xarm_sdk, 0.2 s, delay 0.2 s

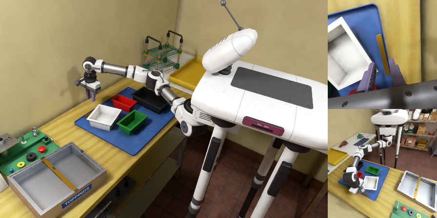R 887 -98 118, 1 1 -100, 99 -13 0, 28. Base. Camera 70 1000 1039, 25 -77 -58, -92 -38 11
arm.set_servo_cartesian([887.3, -97.9, 117.8, 179.8, -0.7, 82.7])
arm.set_gripper_position(217)
base.move(0.0, 0.0, 0.0)

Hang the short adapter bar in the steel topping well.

arm.set_servo_cartesian([886.5, -98.2, 85.2, 179.8, -0.7, 82.5])
arm.set_gripper_position(1)
